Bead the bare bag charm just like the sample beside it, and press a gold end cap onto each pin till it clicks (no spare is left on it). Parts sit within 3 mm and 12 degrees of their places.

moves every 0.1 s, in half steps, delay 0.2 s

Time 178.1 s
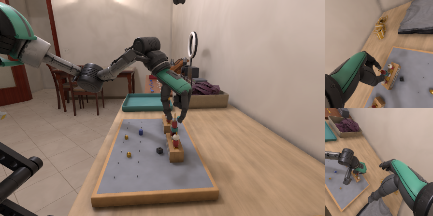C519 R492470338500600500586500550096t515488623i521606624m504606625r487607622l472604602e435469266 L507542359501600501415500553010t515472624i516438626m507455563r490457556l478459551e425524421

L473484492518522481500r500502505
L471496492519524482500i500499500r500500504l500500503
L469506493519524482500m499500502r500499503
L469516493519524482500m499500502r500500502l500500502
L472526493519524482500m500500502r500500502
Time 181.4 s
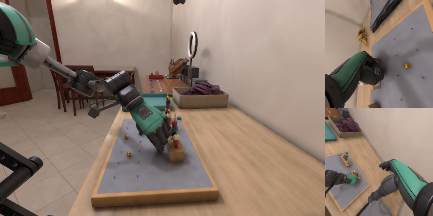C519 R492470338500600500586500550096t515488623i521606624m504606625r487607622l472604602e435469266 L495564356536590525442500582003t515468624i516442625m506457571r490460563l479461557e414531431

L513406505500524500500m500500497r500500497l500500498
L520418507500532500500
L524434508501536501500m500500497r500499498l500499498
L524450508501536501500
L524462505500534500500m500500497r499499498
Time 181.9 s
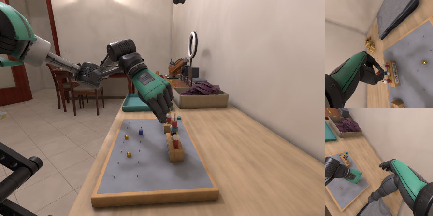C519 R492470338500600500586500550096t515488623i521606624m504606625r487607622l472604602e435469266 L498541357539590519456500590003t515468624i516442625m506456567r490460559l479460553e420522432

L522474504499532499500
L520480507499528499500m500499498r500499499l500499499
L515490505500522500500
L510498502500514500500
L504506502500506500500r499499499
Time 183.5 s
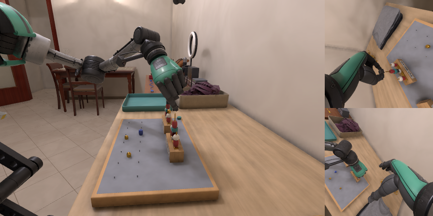C519 R492470338500600500586500550096t515488623i521606624m504606625r487607622l472604602e435469266 L506534358544590504492500600004t515468624i516442625m506455563r489457556l478458551e425517430

L500522500
L499522501
L499518501
L500510500
hold
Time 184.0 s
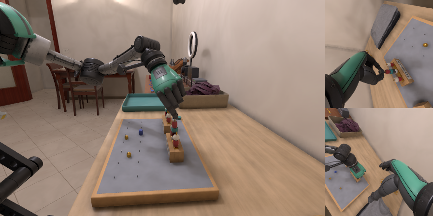C519 R492470338500600500586500550096t515488623i521606624m504606625r487607622l472604602e435469266 L506541358544590504492500600004t515468624i516442625m506455563r489457556l478458551e423519430

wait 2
L500500500t501495499i501504499
Lt500499500i500501500
Lt500501500i500499500
Lt500502500i500499500
L497488500t500502500i500498500
L496478501499498501500t500503500i499497500
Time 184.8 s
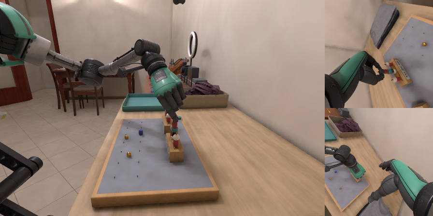C519 R492470338500600500586500550096t515488623i521606624m504606625r487607622l472604602e435469266 L506542358544590504492500600006t515469625i516441626m506455563r489457556l478458551e423520430

L487474506498490504500t500507500i499491500m500501504r500500503l500500502
L475478512497480506500t500505500r500501504l500501503
L464488517494470508500m500501508r500502507l501502506
L454500521494466511500i500498500e471502537
L448510523494466511500m500499504r500500503l500500503
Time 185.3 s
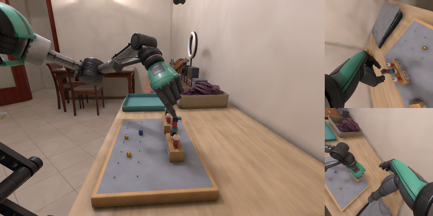C519 R492470338500600500586500550096t515488623i521606624m504606625r487607622l472604602e435469266 L503537360541591506485501599016t515475625i515433626m507456566r490458558l478459553e422519432

L446518524495466510500m500500502r500500502l500500502
L445522526495466510500m500500502r500500502
L444526527494466511500m500500502
L442532528494466511500m500500502r500500502l501500501
L442536528494466511500
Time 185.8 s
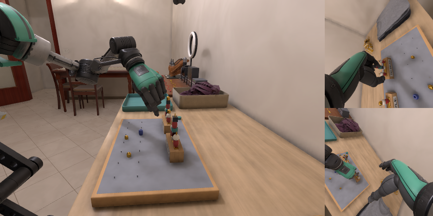C519 R492470338500600500586500550096t515488623i521606624m504606625r487607622l472604602e435469266 L489541366530595512454503589017t515476625i515431626m507457572r490459564l478460558e413520443

L444540527494466511500
L445542526495468513500
L452544522495470510500
L461546519497472508500
L474542513497484506500
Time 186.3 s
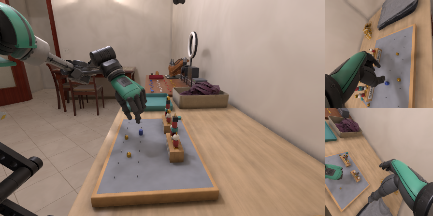C519 R492470338500600500586500550096t515488623i521606624m504606625r487607622l472604602e435469266 L473551374516598514428502569017t515476625i515431626m507457574r490459566l479461559e399522451

L487534506
L494524503
L499516501501500501500
L500508500
hold
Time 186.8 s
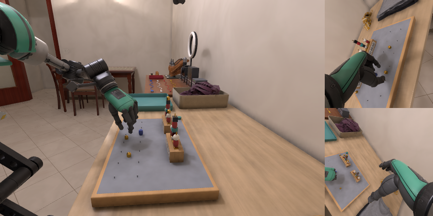C519 R492470338500600500586500550096t515488623i521606624m504606625r487607622l472604602e435469266 L466561377510599513420500559017t515476625i515431626m507457574r490459566l479461559e393523454

hold
hold
hold
L500510500t500494500i500506500
L500522500
L499524499t500494500i500506500
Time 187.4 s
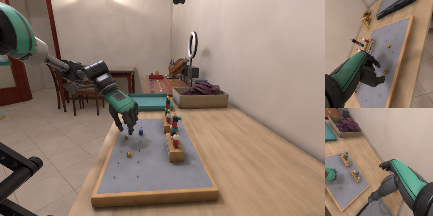C519 R492470338500600500586500550096t515488623i521606624m504606625r487607622l472604602e435469266 L467562377510599514419500559017t515476625i515431626m507457574r490459566l479461559e393523454

L500518500t500495500i501506500
L500510500t500495500i501506500
L500504500t500495500i501506500
Lt500495500i500506500
Lt500496498i500504498r500500499
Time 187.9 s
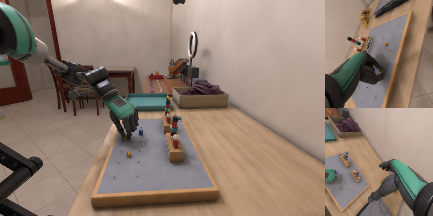C519 R492470338500600500586500550096t515488623i521606624m504606625r487607622l472604602e435469266 L466567377510599514419500559003t515467625i516441626m507457574r490459566l479461559e392524453

Lt501492497i501508497m500500498r500500497l500500498
Lt501491497i502509496m500500497
L501486499500498500500t501490497m500500497r500500497l501500497
L506468495m500500497r500500497
L526450481500494500500m500500497l501499498
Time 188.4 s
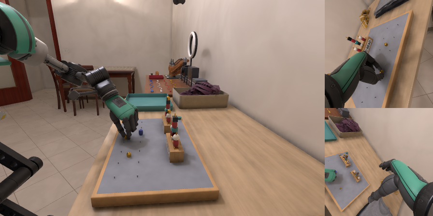C519 R492470338500600500586500550096t515488623i521606624m504606625r487607622l472604602e435469266 L466567377510599514419500559001t515466624i516443625m507457572r490459564l479460557e392524453

L548436470500488500500m500500497r500500497l500500498
L563432459500486500500
L570432452501486499500m500500497r500499497l500500498
L574436451501488499500
L576440450499488499500m500500497r500499497l500499498
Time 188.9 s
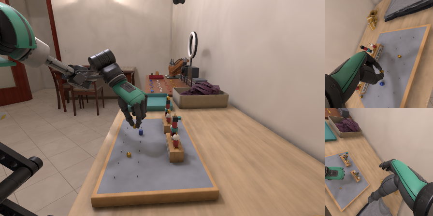C519 R492470338500600500586500550096t515488623i521606624m504606625r487607622l472604602e435469266 L478552370508599514414500552001t515466624i516443625m507457568r490460560l479460554e404527444

L577446448499486499500
L580454448499486499500m500499498r500499498e569468424
L576474450500486500500m500499498l500499499
L567496455500488497500
L544516471500492497500
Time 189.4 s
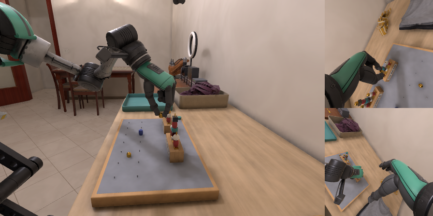C519 R492470338500600500586500550096t515488623i521606624m504606625r487607622l472604602e435469266 L499538356506599515409499541001t515466624i517443625m507456564r490458556l478459552e425523423

L522528488
L507526499
L501518501
hold
hold
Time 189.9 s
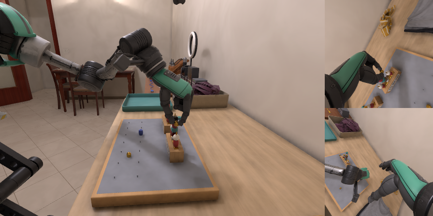C519 R492470338500600500586500550096t515488623i521606624m504606625r487607622l472604602e435469266 L508543350506599516407500536002t515466624i517443625m507455563r490458556l478458551e430522413

hold
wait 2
L500506500
L501514501
L501518501
L500518500
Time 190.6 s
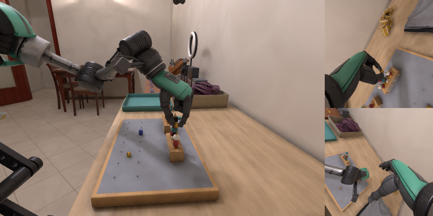C519 R492470338500600500586500550096t515488623i521606624m504606625r487607622l472604602e435469266 L508544350506599516407500536002t515466624i517443625m507455563r490458556l478458551e429522413

L500516500t502490497r500499500
L500514500
hold
hold
hold
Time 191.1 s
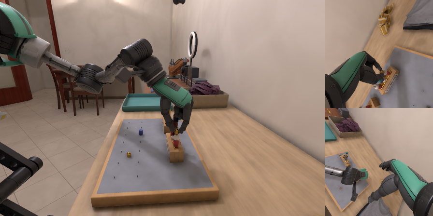C519 R492470338500600500586500550096t515488623i521606624m504606625r487607622l472604602e435469266 L508548351506599516407500536002t515466624i516443625m507455563r490457556l478458551e429524414

hold
hold
L500502500
hold
hold
hold
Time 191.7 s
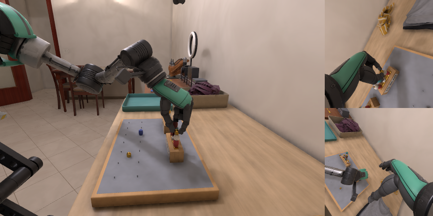C519 R492470338500600500586500550096t515488623i521606624m504606625r487607622l472604602e435469266 L508548351506599516407500536002t515466624i516443625m507455563r490457556l478458551e428524414

L500502500t501495499i500504499
L500504500t501500500i500501500
Lt500501500i500499500
L500500500499500501500t500502500i500499500
L500494503491500502500t500502500i500498500
